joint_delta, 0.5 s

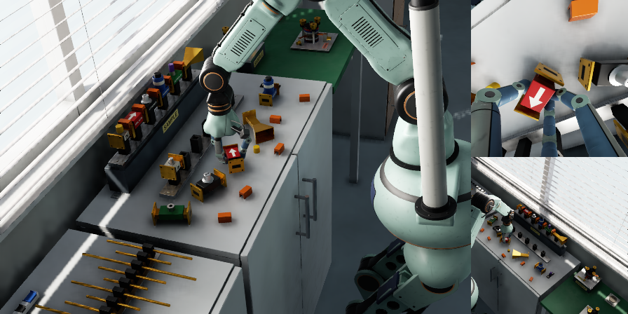R joints -12 25 107 -2 40 -19, 447 98 36, -1 1 -100, 85 53 0, 20, tips 0 -42 146, 6 3 146, -5 3 146. Torso joints 272. Base. Camera -125 1326 1002, 33 -74 -58, -93 -35 -9

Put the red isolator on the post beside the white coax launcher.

R495519329500652701504t500518495i479489484m522487483 B500500500
